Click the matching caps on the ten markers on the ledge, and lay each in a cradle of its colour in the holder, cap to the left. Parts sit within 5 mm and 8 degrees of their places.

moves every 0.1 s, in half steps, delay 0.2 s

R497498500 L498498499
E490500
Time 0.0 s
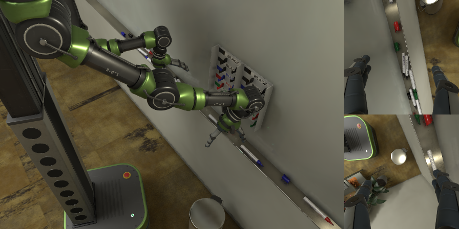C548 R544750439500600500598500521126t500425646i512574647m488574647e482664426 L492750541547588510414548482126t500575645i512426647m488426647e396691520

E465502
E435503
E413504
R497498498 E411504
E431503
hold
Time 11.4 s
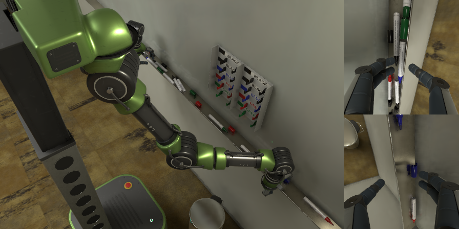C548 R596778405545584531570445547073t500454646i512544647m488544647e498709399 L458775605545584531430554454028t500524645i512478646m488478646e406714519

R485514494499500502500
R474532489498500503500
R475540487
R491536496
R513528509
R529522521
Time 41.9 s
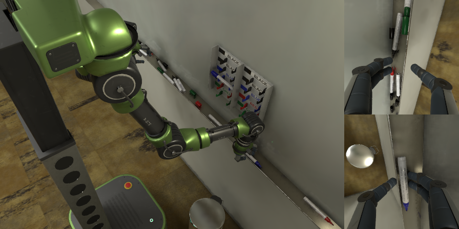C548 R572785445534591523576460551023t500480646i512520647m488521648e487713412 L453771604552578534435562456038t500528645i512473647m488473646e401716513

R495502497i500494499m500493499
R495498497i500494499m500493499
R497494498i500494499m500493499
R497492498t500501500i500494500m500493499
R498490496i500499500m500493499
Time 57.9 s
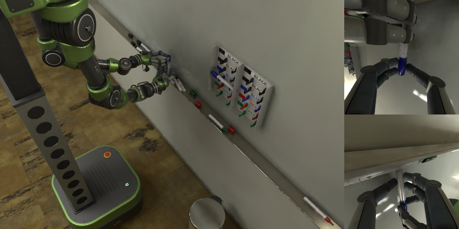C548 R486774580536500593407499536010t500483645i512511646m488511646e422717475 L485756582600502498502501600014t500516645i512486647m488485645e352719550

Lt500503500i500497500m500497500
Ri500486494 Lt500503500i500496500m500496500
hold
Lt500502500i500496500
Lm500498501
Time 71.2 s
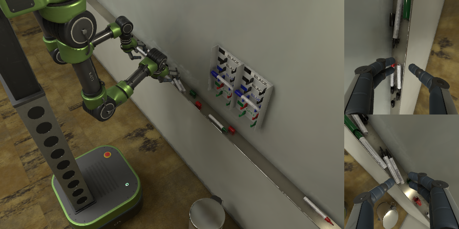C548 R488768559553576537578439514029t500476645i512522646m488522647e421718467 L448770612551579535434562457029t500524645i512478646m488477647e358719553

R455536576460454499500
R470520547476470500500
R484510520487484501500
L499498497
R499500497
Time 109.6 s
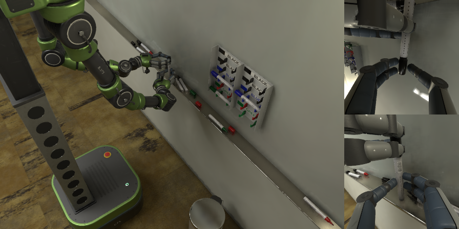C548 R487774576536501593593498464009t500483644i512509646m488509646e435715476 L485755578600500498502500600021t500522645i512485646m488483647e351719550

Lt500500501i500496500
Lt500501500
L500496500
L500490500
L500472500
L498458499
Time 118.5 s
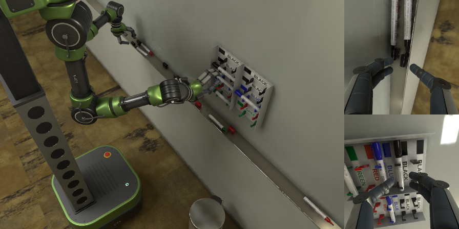C548 R532715494583500556500400500040t500471645i512528647m488528647e403718458 L427775655545584531430555454034t500526645i512475647m488475647e368715573

R424582593476500535500
R425584591477500533500
R428586594478500531500
R430588595478498531500
R436590597477498533500
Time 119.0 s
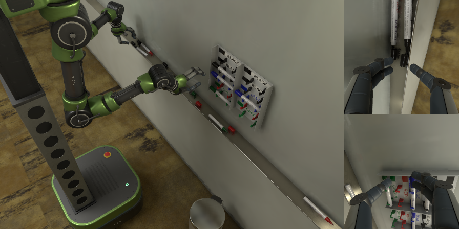C548 R518731512580526553522404515042t500470645i512529647m488529647e400717452 L427775655545584531430555454034t500526645i512475647m488475647e368715573

R439590596476498535500
R443592597475500536500
R445592598476500539500
R446594599474500541500
R449594599473498542500
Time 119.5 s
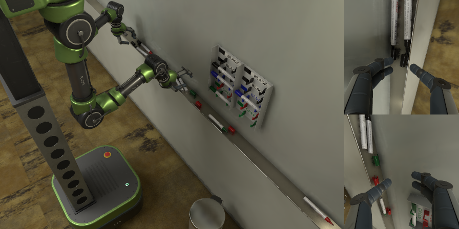C548 R505753535569557545547418532042t500470645i512529647m488529647e411719455 L427775655545584531430555454034t500526645i512475647m488475647e368715573

R454592592473498540500
R460584586474498538500
R466572574478500531500
R474558559483500527500
R481536535
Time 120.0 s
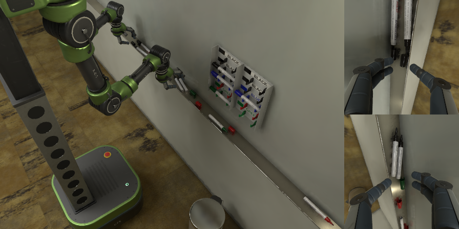C548 R496771552552578534565438544042t500470645i512529647m488529647e426717472 L427775655545584531430555454034t500526645i512475647m488475647e368715573

R491516516496498509500
R495504504
hold
R499498497500500500500
hold
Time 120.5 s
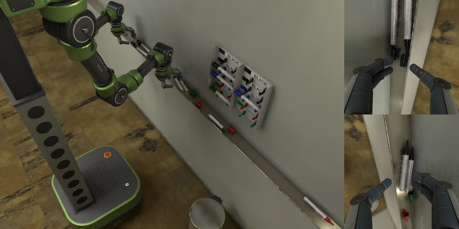C548 R494776557545584531569445547042t500470645i512529647m488529647e430716478 L427775655545584531430555454034t500526645i512475647m488475647e368715573

R501502498497500505500
R504510501492500512500
R508516503486500520500
R511520505484502523500
R509522504487502523500
R508526503
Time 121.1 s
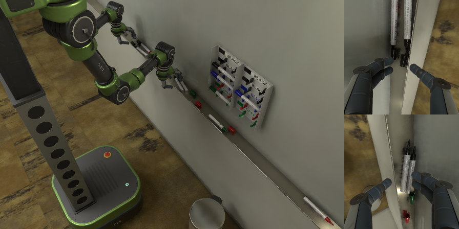C548 R495778557539588526573453550042t500470645i512529647m488529647e434713484 L427775655545584531430555454034t500526645i512475647m488475647e368715573

R503526499
R498520496
R493510493
R486502488
R480500484
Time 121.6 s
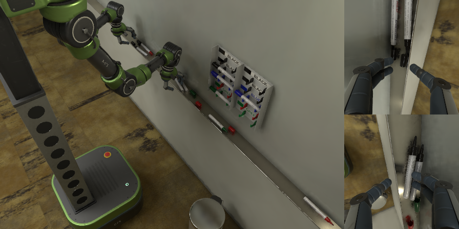C548 R496783558532592522577461551043t500470645i512531647m488529647e438711487 L427775655545584531430555454034t500526645i512475647m488475647e368715573

R476500481
R475502480i500497500
R476506481i500496500
R480500484i500495500
R486490488
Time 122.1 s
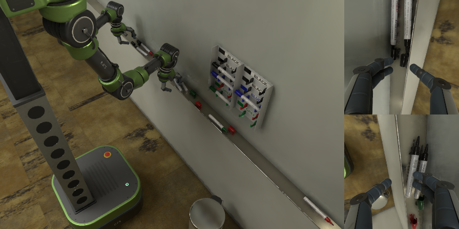C548 R491783555533592522577460551045t500470645i512532647m488531647e434713483 L427775655545584531430555454034t500526645i512475647m488475647e368715573

R501480498i500494499m500496499
R519478511
R531478519i500499500m500499500
R527486517i500502500
R518492510
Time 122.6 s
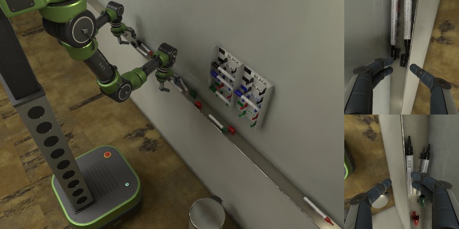C548 R493780556532592522577461551041t500470645i512527646m488529646e435713484 L427775655545584531430555454034t500526645i512475647m488475647e368715573

Ri500502500
hold
hold
hold
hold
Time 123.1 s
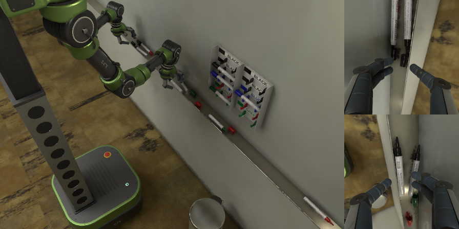C548 R495779557532592522577461551042t500470645i512529646m488529647e437712486 L427775655545584531430555454034t500526645i512475647m488475647e368715573

Rt500505500i500496500m500495500 L501502498497500505500
L503506499494500508500
R498500496t500505500i500496500m500495500 L504508501492500512500
R498502496t500502500i500499500m500499500 L506510502491500513500
R499512497t500505499i500496499m500496499 L508514503489500516500
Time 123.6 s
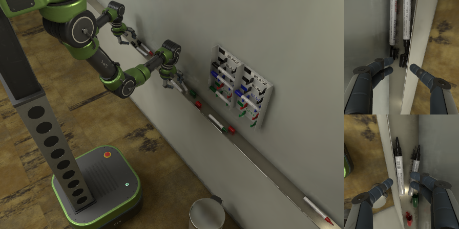C548 R495779557532592522577461551034t500474645i512526646m488525647e437712486 L427776655542586529428551452034t500526645i512475647m488475647e369714575

R502520501t500501500i500499500m500499500 L508518506486500520500
R502528501t500504499i500497499m500497499 L508522506
R502528501t500501500i500500501m500500501 L508526503493500510500
R503522499t500504499i500498500m500497500 L504528501498500503500
R503512499t500503501i500497501m500496501 L503526499t500496500i500504500m500504500
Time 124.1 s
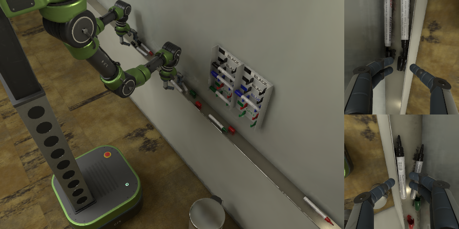C548 R495783557532592522577461551027t500478645i512523646m488522646e437712487 L429781657533592522424539449034t500526645i512475647m488475647e375710582

R504504501t500503501i500496500m500495500 L501516498i500505500m500505500
R504500501t500503501i500496500m500495500 Lt500496500i500505500m500505500
Rt500504500i500495500m500495500 L503498499t500496500i500505500m500505500
Rt500500499m500495500 L506496502t500496500i500505500m500505500
Rt500500499i500496500m500495500 L504496501t500496500i500501500m500505500
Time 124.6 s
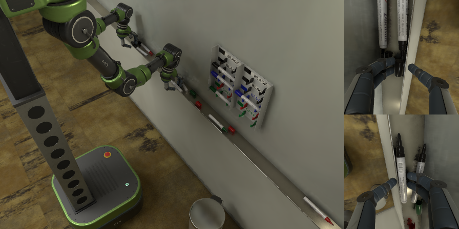C548 R496784558533592522577461551020t500481646i512519646m488518647e438711488 L429784657532592521423539449025t500521645i512479647m488479647e377709584

R499502497i500495500m500494500 Lt500501500i500499500m500505500
Ri500495500m500494500 L498498499t500497499i500502499m500501499
R496502495t500501500i500495500m500494500 Lt500494498i500505499m500503499
R496500495t500501500i500494500m500493499 L497496498t500490497i500508498m500505498
R496496495t500501500i500493500m500492499 L499490497m500506498
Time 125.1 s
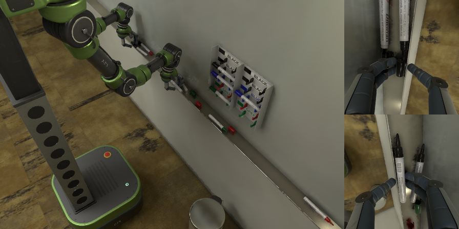C548 R496784558533592522577460551020t500479646i512515647m488516648e438711488 L429784657532592521423539449022t500521645i512482646m488482647e377709584

R496494495i500493499m500491499 L498486496t500491497m500507498
R496492495i500492499m500495499 L498484496
R496488495t500503499i500496498m500496498 L498484496m500506498
R496486495t500506498i500494497m500494497 L498484499
R498482496501500498500t500509497i500492496m500492496 L500482500501500498500
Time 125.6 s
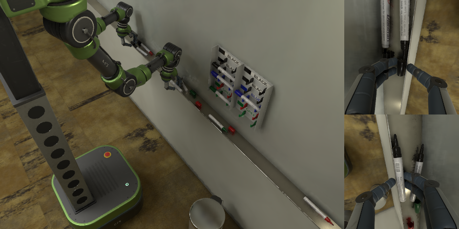C548 R496783558533592522577461551015t500479646i512511648m488512648e438711487 L429782657532592521423539449017t500519645i512485646m488485646e376710583

R500482500502500497500t500509497i500491496m500491496 L503480502503500495500t500492498
R502478501506500492500 L506476502507500490500t500493498i500503499
R503472502509500487500 L503474499509500487500i500504499
R501478498508500488500 L503476499508500488500m500504499
Ri500493498 Li500505499
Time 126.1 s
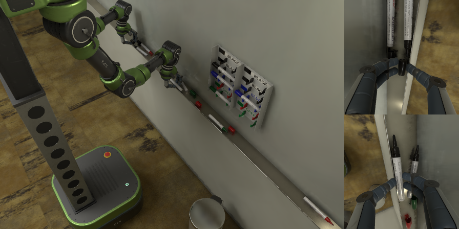C548 R496778558537590525575455549010t500482645i512509647m488509646e436712485 L430778658537590525426544450014t500516644i512485646m488485646e375711581

hold
hold
hold
hold
hold
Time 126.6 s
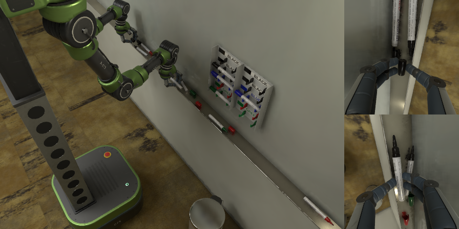C548 R496777558539588526574453549010t500482645i512509647m488509646e435713484 L430777658539589526426546451014t500516644i512486646m488485646e373712580

L499498494
hold
hold
L499498497
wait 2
R490482500517508493500 L515472464500492483500
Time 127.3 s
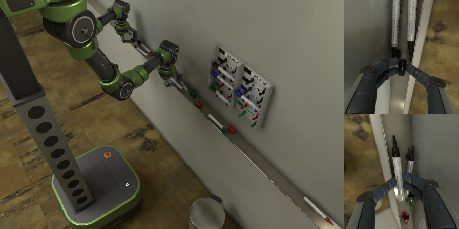C548 R496777558539588526574453549010t500482645i512509647m488509646e435713484 L430777657539589526426546451014t500516644i512486646m488485646e373712580

R482466502536516486500 L533448428501484464500
R473458503557524484500 L548432392498476447500
R471458504571528486500 L557428374493474437500
R472466505579526491500 L565430367486476432500
R476472510583522499500 L570434366480480428500i500506498m500505499
R480480515586516506500 L576438368471484429500
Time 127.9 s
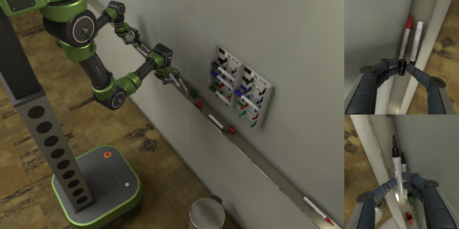C548 R493771560551573546574436521010t500482645i512509647m488509646e422718468 L438766640559575530450563441014t500516644i512486646m488485646e362718562

R485484519587512514500 L580442370464486429500
R488488518586508523500 L583442373456490433500
R492490519584502529500i500493497m500494498 L584446371451494437500
R495496521583496535500 L587448373446500441500
R500500524578492539500 L591452376443504441500
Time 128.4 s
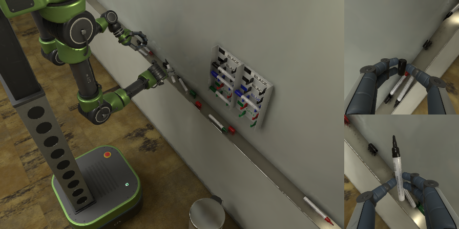C548 R489766564553540575579444474010t500482645i512509647m488509646e414719457 L455753613585546525489562422014t500516644i512486646m488486646e351719548

R505504525571488542500 L594456378438510442500
R507508525564486542500 L596462382437512444500
R507516522551486535500 L593474394439514451500
R506524516540488527500 L583488411448514459500
R505534511523492516500 L569506436461514468500
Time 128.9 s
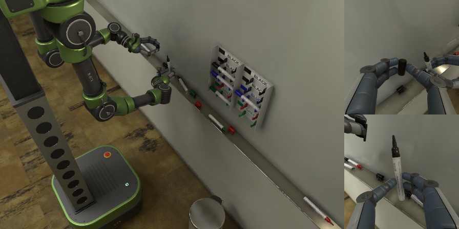C548 R489767571539507592592490462010t500482645i512509647m488509647e425718466 L477742584599513506503520402014t500516644i512486646m488486646e351719548

R504542505 L554520457473510479500
R502532501 L535520478486506488500
R498518499
L503502495
L498500496
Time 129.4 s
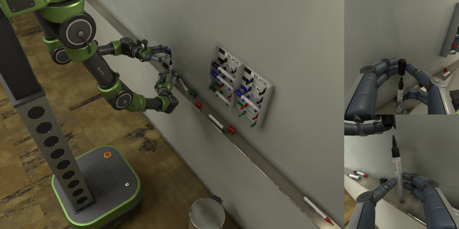C548 R490774572536499593593500464010t500482645i512509647m488509647e437715475 L487744575600499499499500400014t500516644i512486646m488486646e360719553

hold
hold
hold
hold
L500500500
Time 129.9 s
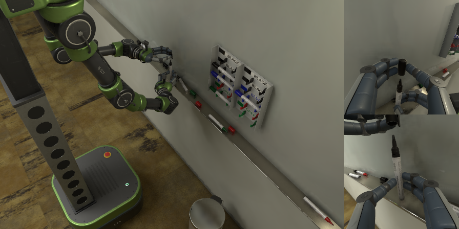C548 R490774572535500594594500465010t500482645i512509647m488509647e436715475 L487744575600498498498500400014t500516644i512486646m488486646e360719554

hold
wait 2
R500500500498502499500 L499510502499500502500
R501500498498502496500 L497524501498500503500
L497532501
L498534499
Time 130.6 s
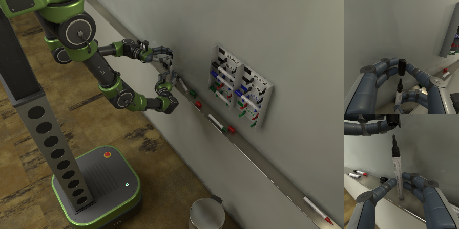C548 R490774572536500593593500464010t500482645i512509647m488509647e436715475 L488745575600499498498500400014t500516644i512486646m488486646e361719554

L498534499
L498532499
L498528499i500507497m500505498
L498520499
L501512498
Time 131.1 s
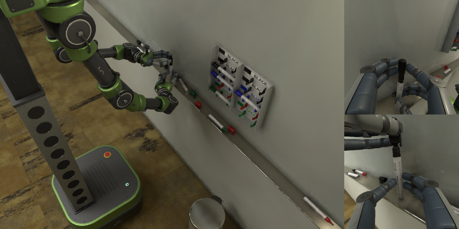C548 R490774572536500593593498464010t500482645i512509647m488509646e436715475 L487753575600500498498499400014t500516644i512486646m488486646e363718555

hold
L498502499
hold
hold
L498498499
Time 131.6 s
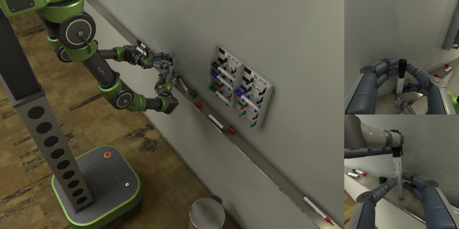C548 R490774572536500593593498464010t500481645i512509647m488509646e436715475 L488755575600500498498499400013t500517644i512487646m488486646e364718556

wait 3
Rt500512495i500490495m500491496 L498498499t500497499i500503499m500502499
Rt500517493i500486493m500487494 Lt500501500i500501500m500501500
Ri500485493 Lt500501500i500498500m500498500
Rt500517493m500487494 Lt500502500i500497500m500497500
Lt500502500i500496500m500496500
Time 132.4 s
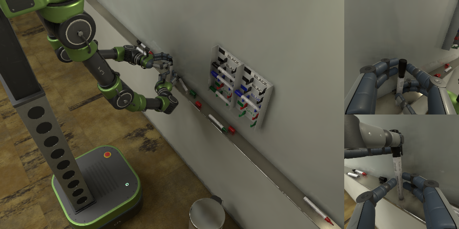C548 R490774572536500593593498464009t500482644i512508647m488508646e436715475 L488755575600500498498499400015t500518645i512486646m488486646e364718556

Lt500502500
Li500497500m500497500
Li500497500m500497500
L498496499t500501500
L498492499i500498501
L498482499t500501501
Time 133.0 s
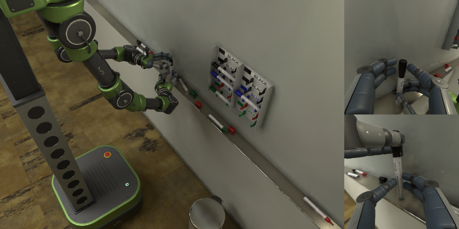C548 R490774572536500593593498464009t500482644i512508647m488508646e436715475 L488755575600500498498499400023t500521645i512480646m488480646e364718556

L498466499
L498452499
L498448499
L497458486
L499474466
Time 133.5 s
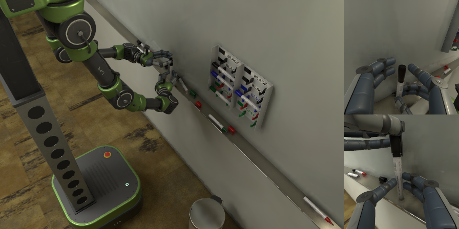C548 R490774572536500593593498464009t500482644i512508647m488508646e436715475 L487748575600500498498499400026t500522646i512479647m488479646e361718554

L501490457
L501502467
L499510484
L498516496
L498520499
